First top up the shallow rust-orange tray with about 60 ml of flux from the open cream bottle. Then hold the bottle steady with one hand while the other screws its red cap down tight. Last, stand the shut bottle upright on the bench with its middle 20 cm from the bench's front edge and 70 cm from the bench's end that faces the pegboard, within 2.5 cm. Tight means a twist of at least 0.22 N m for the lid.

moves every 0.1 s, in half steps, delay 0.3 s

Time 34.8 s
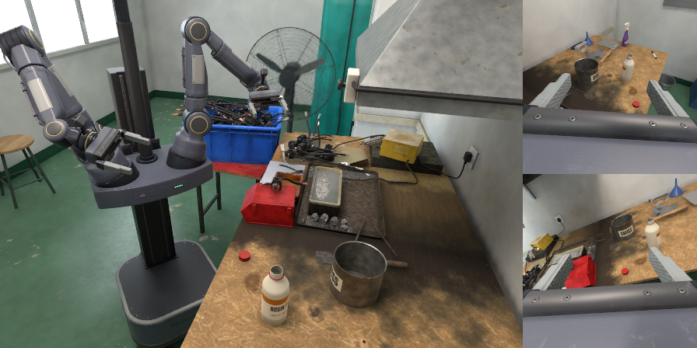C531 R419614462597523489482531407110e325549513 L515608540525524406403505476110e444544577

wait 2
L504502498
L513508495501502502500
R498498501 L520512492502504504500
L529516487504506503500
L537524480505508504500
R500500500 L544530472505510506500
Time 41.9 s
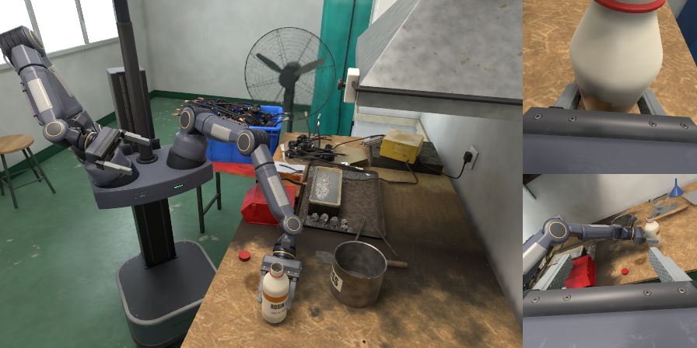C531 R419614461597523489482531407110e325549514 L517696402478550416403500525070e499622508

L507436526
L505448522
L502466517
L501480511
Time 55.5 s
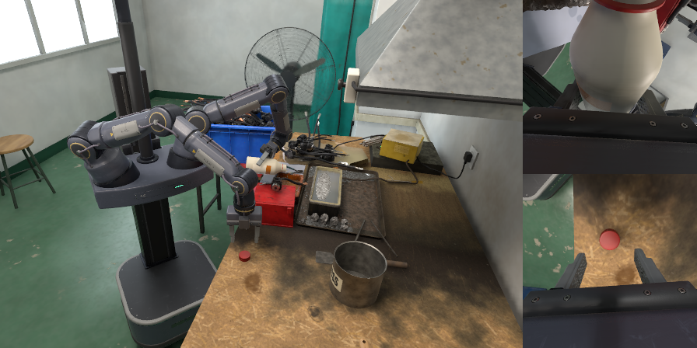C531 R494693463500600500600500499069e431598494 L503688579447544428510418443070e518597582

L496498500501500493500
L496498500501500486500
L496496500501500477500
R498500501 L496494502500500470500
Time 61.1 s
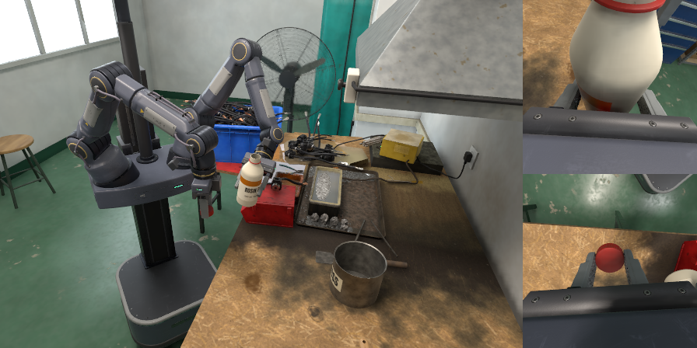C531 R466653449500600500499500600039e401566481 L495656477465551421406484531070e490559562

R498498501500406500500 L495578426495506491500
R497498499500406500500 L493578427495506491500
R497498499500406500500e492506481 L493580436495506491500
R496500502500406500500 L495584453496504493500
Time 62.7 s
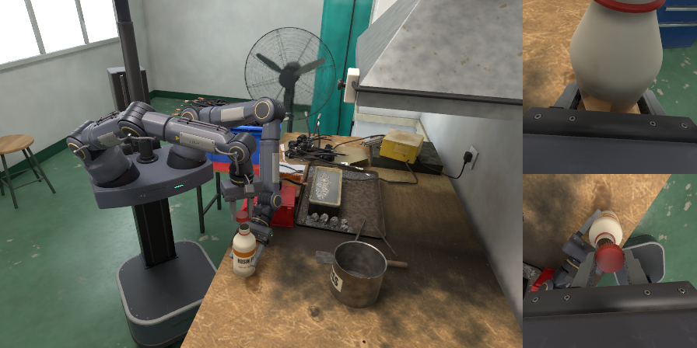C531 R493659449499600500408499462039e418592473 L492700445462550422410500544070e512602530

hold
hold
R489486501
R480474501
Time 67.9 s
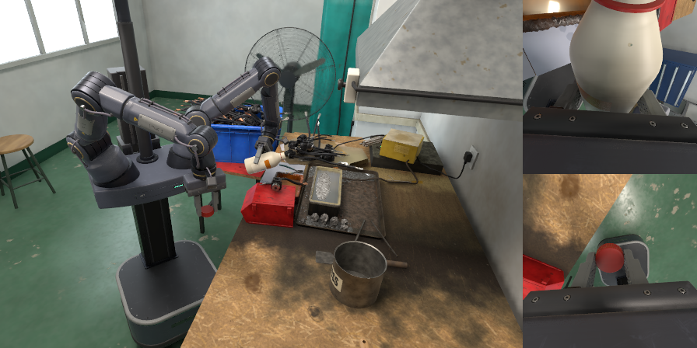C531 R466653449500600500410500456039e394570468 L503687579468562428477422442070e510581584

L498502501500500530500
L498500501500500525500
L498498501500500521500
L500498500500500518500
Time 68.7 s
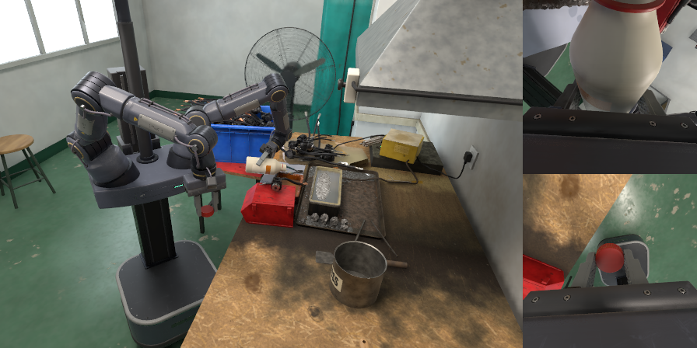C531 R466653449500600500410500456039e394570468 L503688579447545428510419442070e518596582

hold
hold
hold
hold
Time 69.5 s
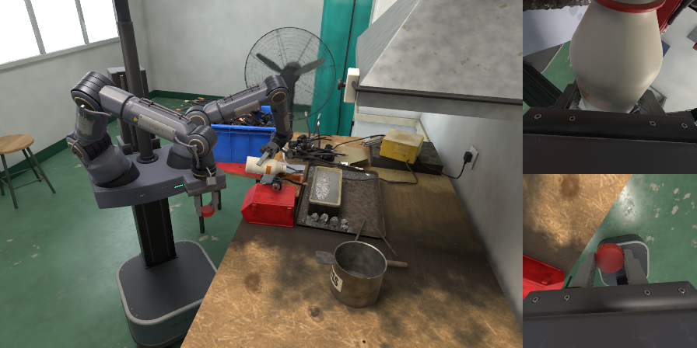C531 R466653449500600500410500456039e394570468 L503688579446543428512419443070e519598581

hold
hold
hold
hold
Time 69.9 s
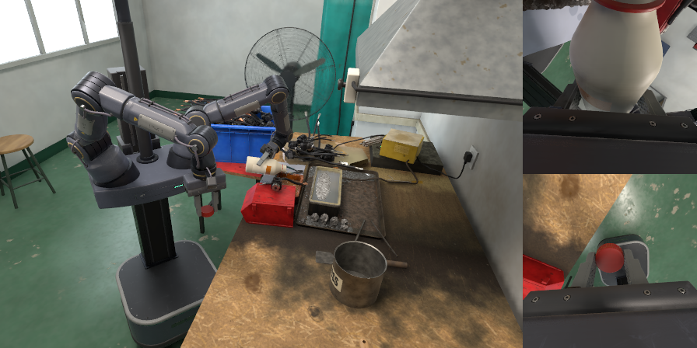C531 R466653449500600500410500456039e394570468 L503688579446543428512419443070e519597581

hold
hold
hold
hold
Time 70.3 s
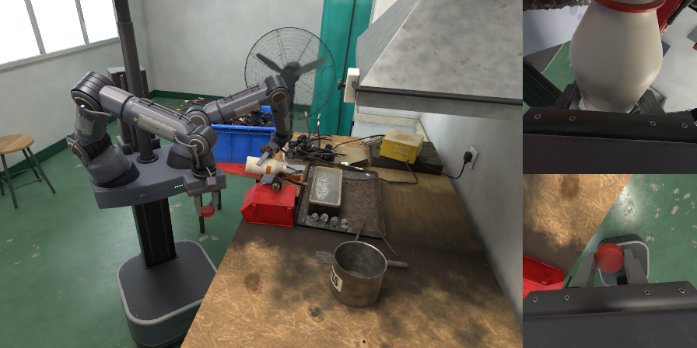C531 R466653449500600500410500456039e394570468 L503688579446543428512419443070e519597581

L496498502499500494500
L496498500500500487500
L496498500500500475500
L496496500501500468500
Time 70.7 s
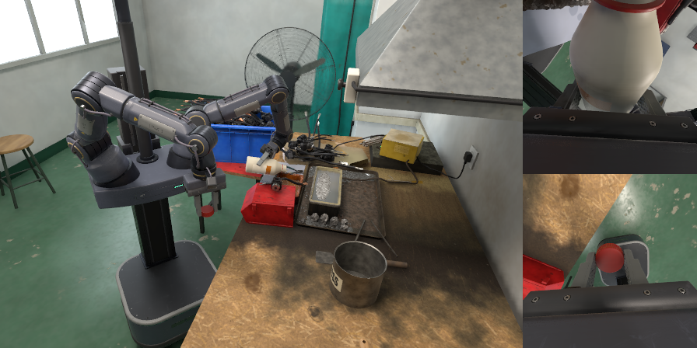C531 R466653449500600500410500456039e394570468 L503688579446543428511419443070e519597581

L498492501501500463500
L501490502500500462500
L503488501500500462500
L505488502501500463500
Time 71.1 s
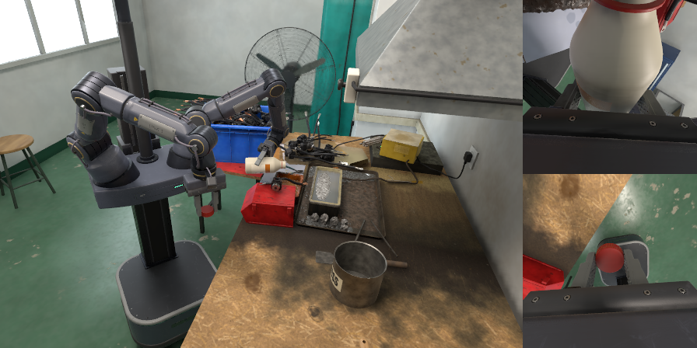C531 R466653449500600500410500456039e394570468 L502688579455553428495418442070e516591582

L507484501501500468500
L507482501501500472500
L507486501500500482500
L503492501499500489500
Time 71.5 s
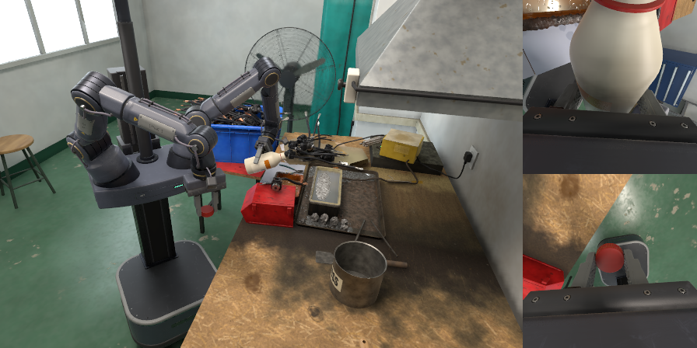C531 R466653449500600500410500456039e394570468 L504686579472564429472423442070e510581584

hold
hold
hold
hold
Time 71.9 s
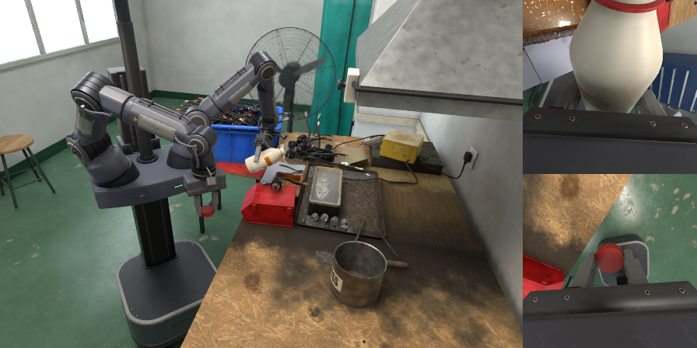C531 R466653449500600500410500456039e394570468 L505684579480567429463427442070e506576585

hold
hold
hold
hold
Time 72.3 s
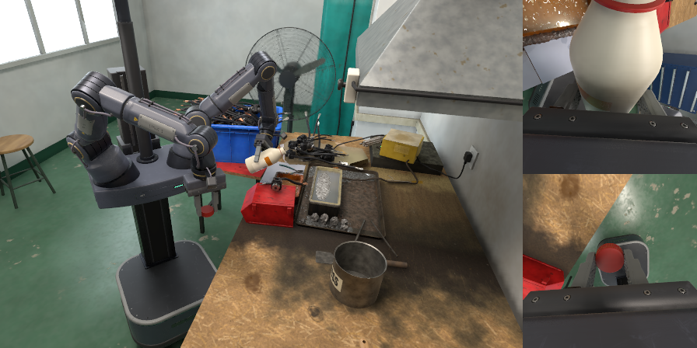C531 R466653449500600500410500456039e394570468 L505684579480567429463427442070e506576585

L497484490498504496500
L496466480495508491500
L493442465493512486500
L492426455491516482500
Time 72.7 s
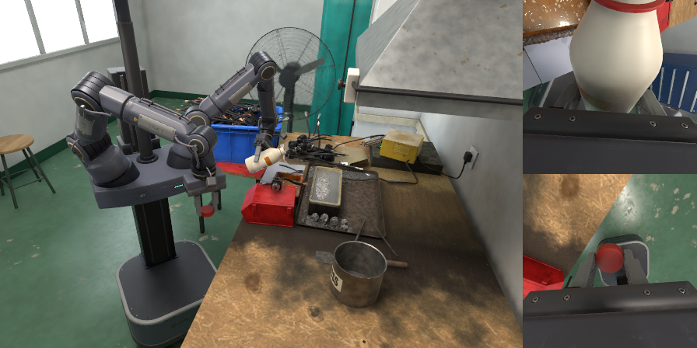C531 R466653449500600500410500456039e394570468 L505684579480567429463427442070e506576585

L493414445487520480500
L492410438486522478500
L490416430486524478500
L489426422485524476500
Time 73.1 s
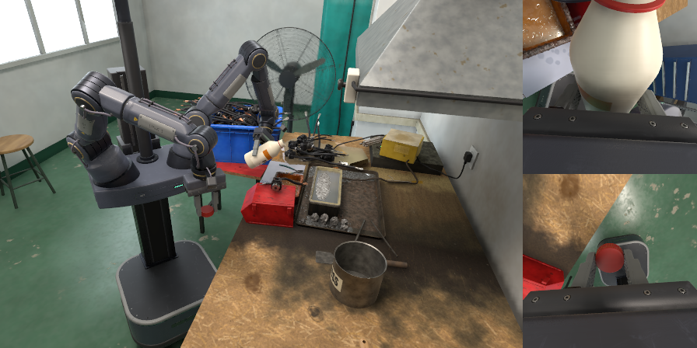C531 R466653449500600500410500456039e394570468 L504670570480565427449430451070e496565582

L489442415485524476500
L489454406485524476500
L488470400485524476500
L488482396485522476500
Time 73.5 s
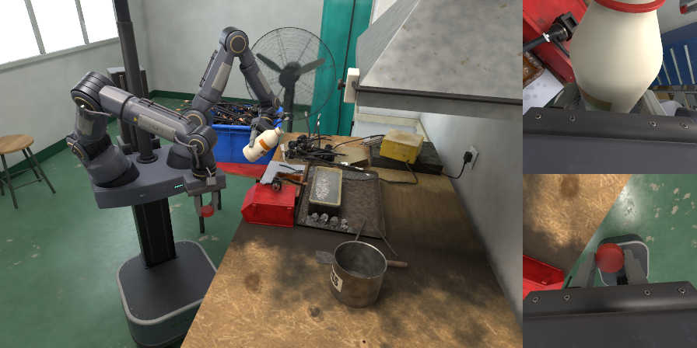C531 R466653449500600500410500456039e394570468 L503653554478561424429436469070e478553581

L486492397486522478500
L487496394485522476500
L487498394485522476500
L488498396486522478500
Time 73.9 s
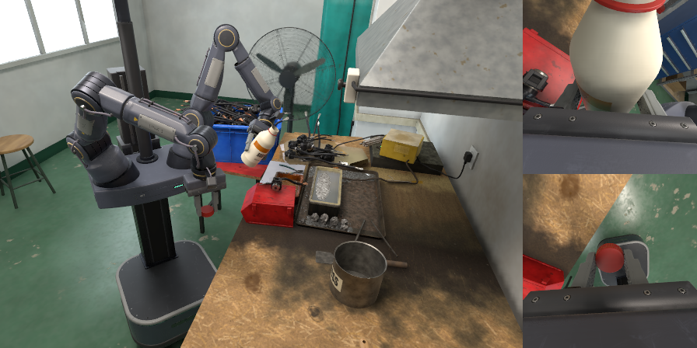C531 R466653449500600500410500456039e394570468 L501648531474557422415448489070e471550582

L488502396486520478500
L487508394486520478500
L488518396489520479500
L491528396490518481500
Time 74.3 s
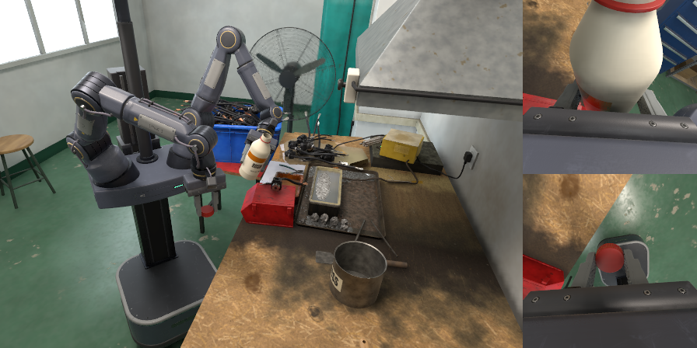C531 R466653449500600500410500456039e394570468 L498648508470554421407463510070e476551578

L490538399488516481500
L490546408490514485500
L492556412493512486500
L492566416493510488500
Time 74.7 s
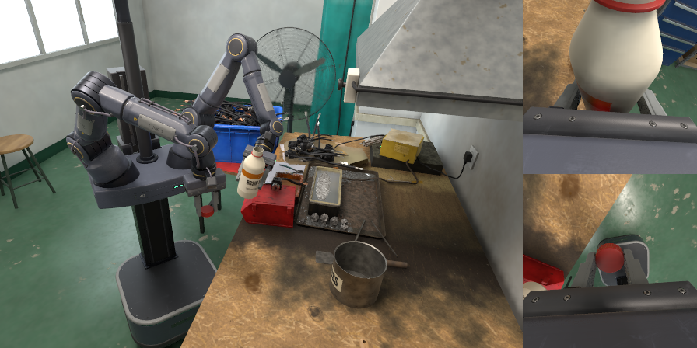C531 R466653449500600500410500456039e394570468 L496653484466552421406479527070e486556567

L491574419494510489500
L491578423494508489500
L493578427494506489500
R498498501 L493578431495506491500
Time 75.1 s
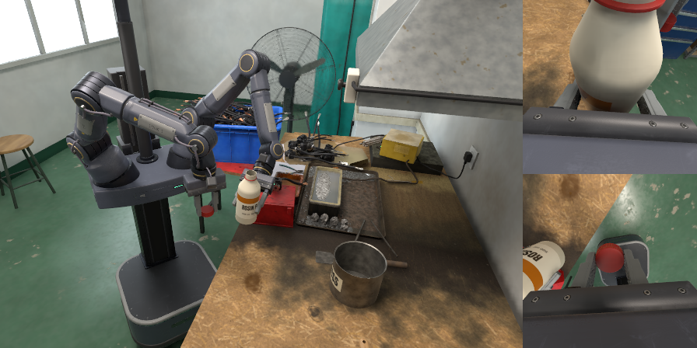C531 R466653449500600500410500456039e394570468 L494665465463551422408490537070e498567552

R512498501 L494584442496506493500
R531500499 L496586459497504495500
R556502500 L500574482
R578502502 L501558497
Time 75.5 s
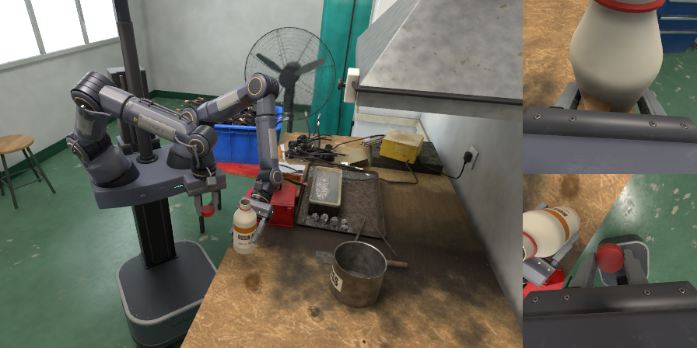C531 R467653449500600500410500456039e394570468 L492682449462550422410498543070e506584537

R589502501 L499540503
R586506500 L499526503
R565522500 L499514503
R538540500
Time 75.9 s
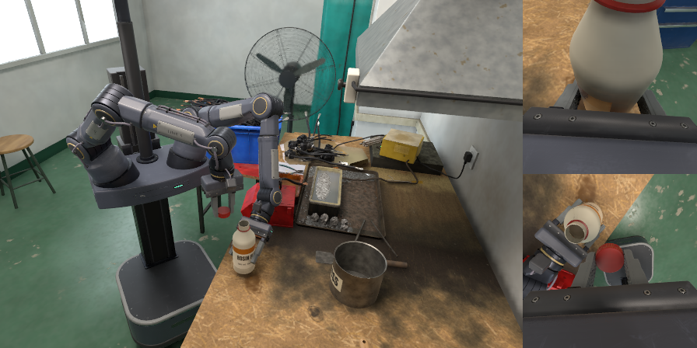C531 R481654449499600500410500456039e405578469 L492697445462550422410500544070e510598530

R513538500
R502528499
R497512499
R496504502
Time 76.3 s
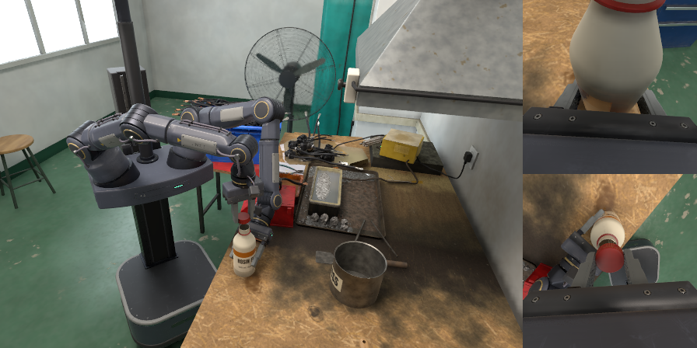C531 R494660449499600500410499456039e419593473 L492700445462550422410500544070e511602529

R496498502
hold
hold
R497502504
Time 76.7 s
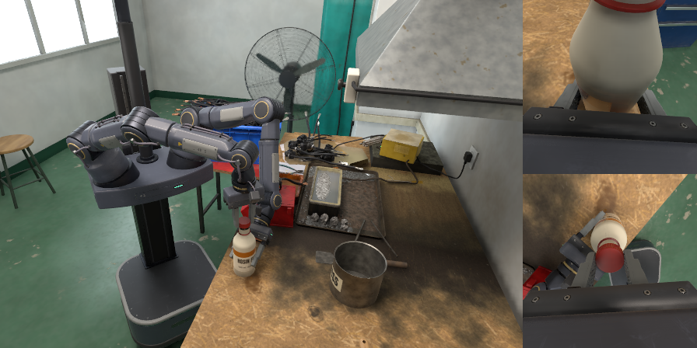C531 R494663449500600500410500456039e419595472 L492700445462550422410500544070e511602529

R498506505
R497508504
R496508502
R496508500
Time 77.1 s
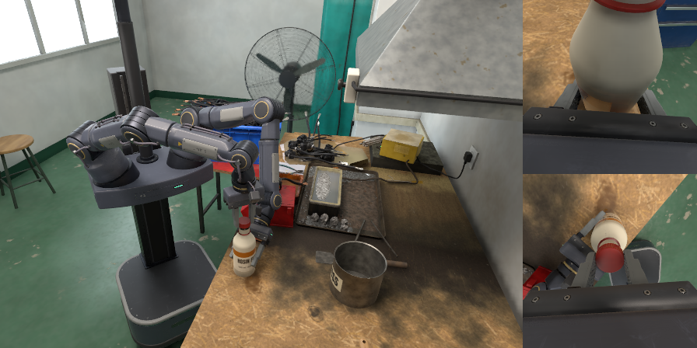C531 R494664449500600500410500456039e419595472 L492700445462550422410500544070e511602529

R496508502
R498508501
R498508501
R496508500
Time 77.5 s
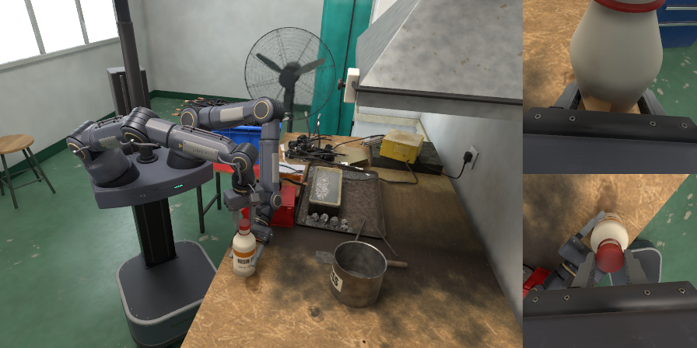C531 R494666449500600500410500456039e420595472 L492700445462550422410500544070e511602529

R496506500
R497502499
hold
R496498500
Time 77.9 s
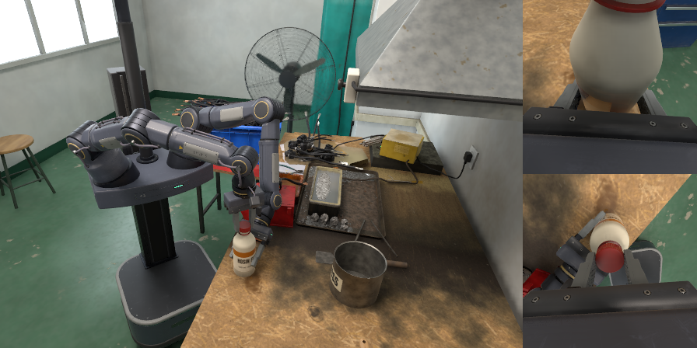C531 R494668449500600500410500456039e420596472 L492700445462550422410500544070e511602529

hold
R496498500498502501500
R496500500498530501500
R496504500498562501500
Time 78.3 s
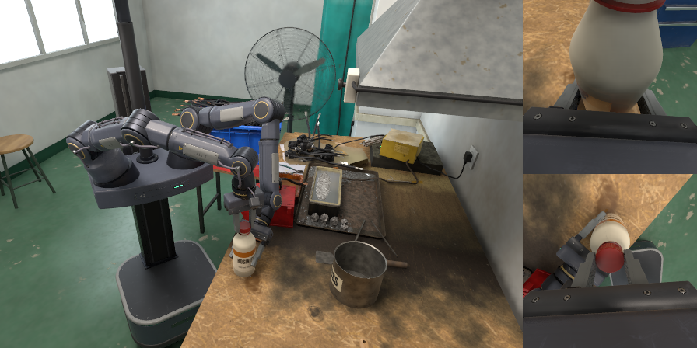C531 R494668449500600500410500456039e420596472 L492700445462550422410500544070e511602529

R496506502498580501500
R496506502498588501500
R496506500498590501500
R496506500499592503500
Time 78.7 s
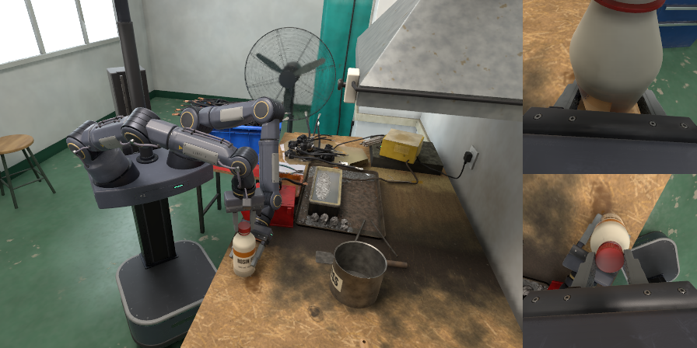C531 R494668449500600500401500485039e420596472 L492700445462550422410500544070e511602529

R496506500499594503500
R496504500498592501500
R496504500498590501500
R496504500501592502500
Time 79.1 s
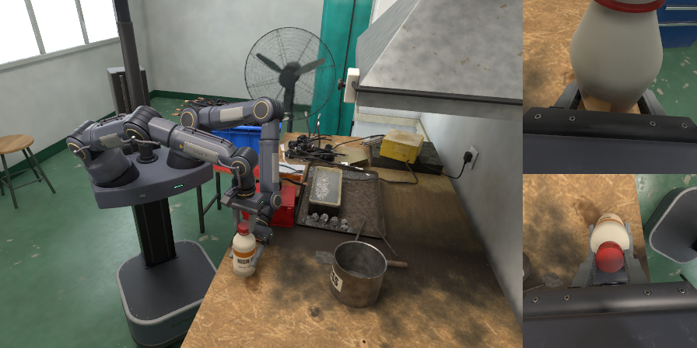C531 R494668449500600500414500551039e421595474 L492700445462550422410500544070e511602529

R496504500501592502500
R495504503498590501500
R495504503498592501500
R496502502500592500500
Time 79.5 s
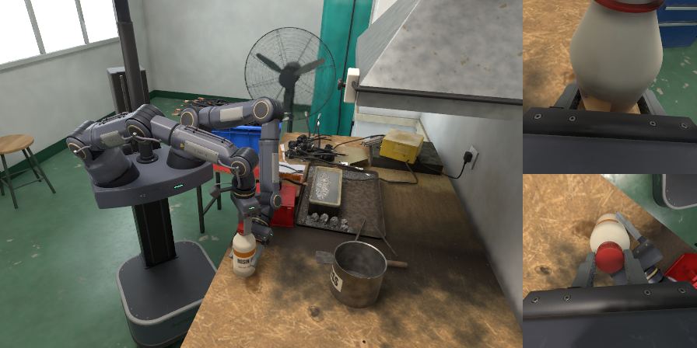C531 R494669449500600500466500594039e422595476 L492700445462550422410500544070e511602529

R496502500500592500500
R496502502500590500500
R496504502500592500500
R496502502500592500500
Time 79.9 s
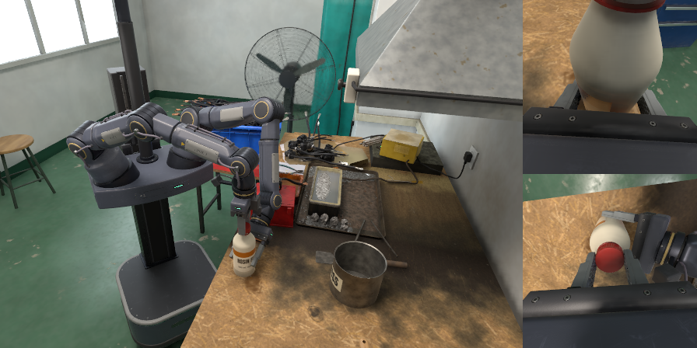C531 R494669449500600499534500594039e423594478 L492700445462550422410500544070e511602529

R496502502500592500500
R496502502500590500500
R496502502500588500500
R496502502500590500500
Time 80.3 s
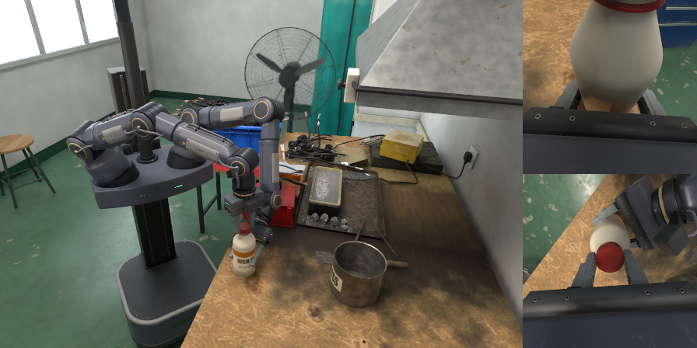C531 R494669449500600499587500550039e424594481 L492700445462550422410500544070e511602529

R496502502500590500500
R496502502500590500500
R496502502500580500500
R496502502500568500500
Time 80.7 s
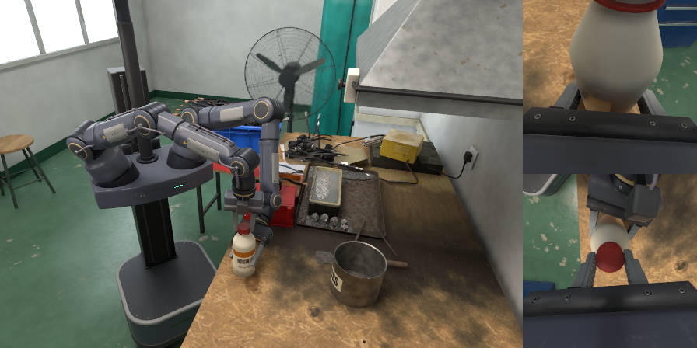C531 R494669449500600500599500485039e425594483 L492700445462550422410500544070e511602529

R496502502500558500500
R496502502498552501500
R496502502498544501500
R496502502500538500500
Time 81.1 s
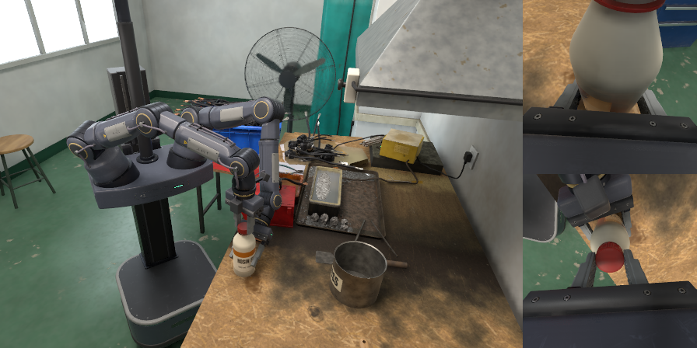C531 R494669449500600500574500433039e426594484 L492700445462550422410500544070e511602529

R496502502499532498500
R496502502500524500500
R498502501500516500500
hold
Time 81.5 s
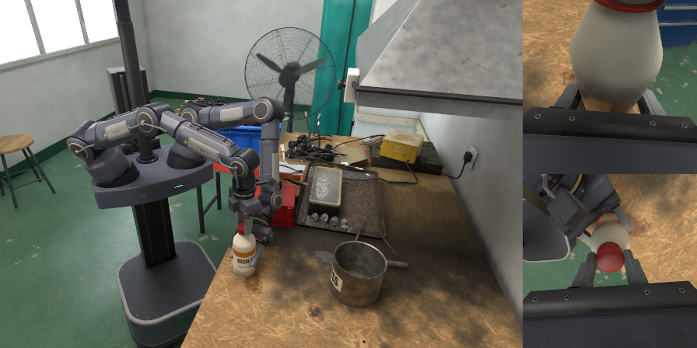C531 R494669449500600500551500414039e426594485 L492700445461550423411500545070e511602529

R496504502498506501500
hold
R497502499500506500500
hold
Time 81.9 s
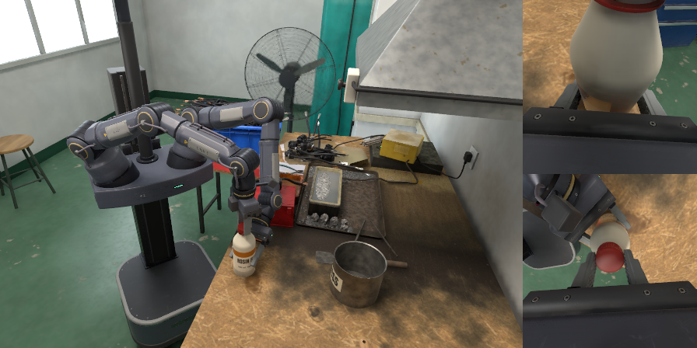C531 R494669449500600500543500410039e426594486 L492700446461550423411500545070e511602529

R496498502500500500500 L498498501500500500500
R496498502
hold
hold
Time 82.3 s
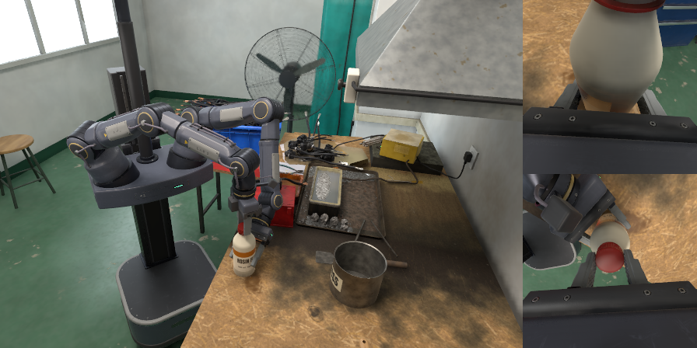C531 R494669449499600500542501409039e426594486 L492700446460550423411500546070e511602529

hold
R497498499500500500517
hold
hold
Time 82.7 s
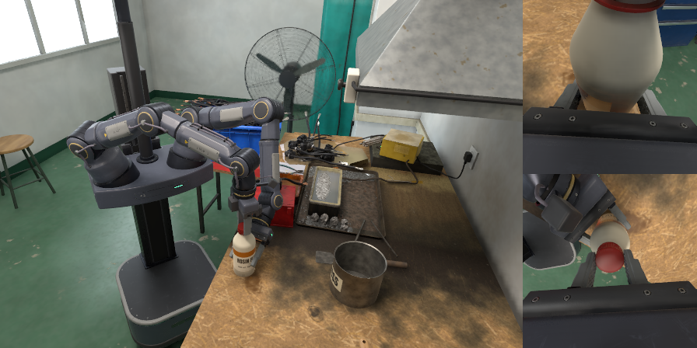C531 R494669449499600500542501409039e426594486 L492700446460550423411500546070e511602529

hold
hold
R496490502
R496474502500500500509
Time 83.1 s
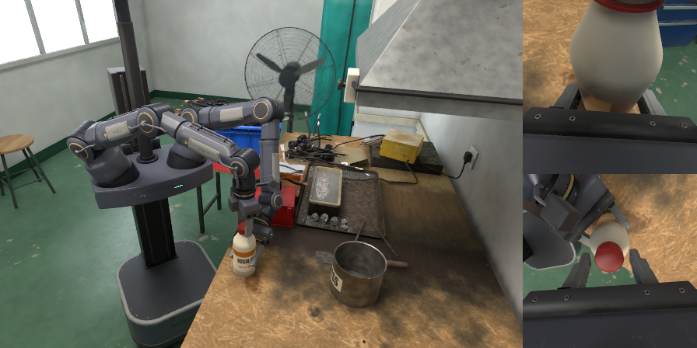C531 R494669449499600500542501409056e426595486 L492700446460550423411500545070e511602529

R492454502500500496500
R483436502500500491505
R470438502499500485500
R456462503498500479500
